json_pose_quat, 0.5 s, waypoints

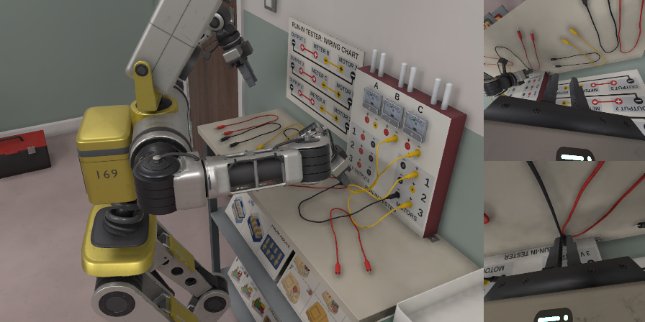R 539 127 30, 54 19 -82, -32 95 0, 10. L 312 387 244, 44 -15 -88, 31 95 0, 23. Base. Camera 111 -972 798, 10 85 -52, 99 -13 -1
{"right": {"position": [0.539, 0.127, 0.030], "rotation": [0.295, -0.155, 0.941, 0.050], "gripper": 0.010}, "left": {"position": [0.312, 0.387, 0.244], "rotation": [0.238, 0.154, 0.958, -0.039], "gripper": 0.023}, "base": [0.000, 0.000, 0.000]}

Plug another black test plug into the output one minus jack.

{"right": {"position": [0.528, 0.086, 0.153], "rotation": [0.317, -0.145, 0.936, 0.049], "gripper": 0.000}}
